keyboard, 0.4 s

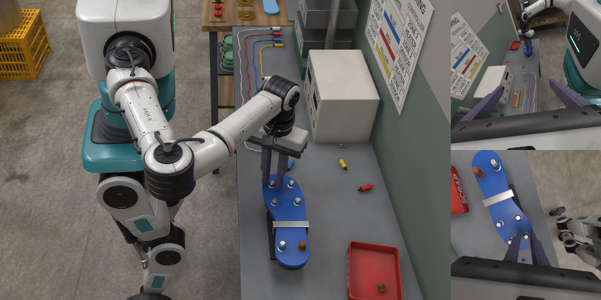R 114 856 804, 0 100 0, -89 0 47, 24. L 24 594 1314, 24 66 -72, -97 12 -22, 128. Base. Camera 956, 0 69 73, 100 0 0

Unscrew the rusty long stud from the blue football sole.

R> d16 r36 s59 e10 z8
